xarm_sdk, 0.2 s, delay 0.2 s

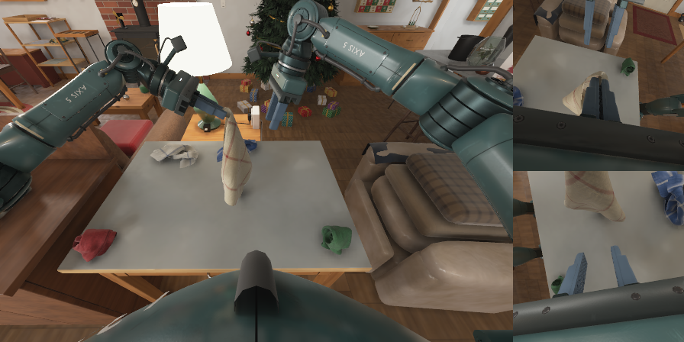R 552 -42 1066, -5 27 -96, 99 17 0, 36. L 539 86 1095, 2 -85 -53, -100 -3 1, 2. Base. Head 0 45. Camera 111 0 1321, 71 0 -71, 0 -100 0
right.set_servo_cartesian([552.3, -41.5, 1066.2, 179.9, -15.8, 99.9])
right.set_gripper_position(275)
left.set_servo_cartesian([539.0, 86.3, 1094.8, 179.3, -57.8, -87.9])
left.set_gripper_position(14)
base.move(0.0, 0.0, 0.0)
head.move(0.0, 45.1)

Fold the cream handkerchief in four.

right.set_servo_cartesian([552.5, -54.1, 1063.0, 180.1, -18.9, 99.9])
left.set_servo_cartesian([540.5, 89.5, 1100.2, 179.5, -55.5, -88.1])
left.set_gripper_position(22)
base.move(0.0, 0.1, 0.0)
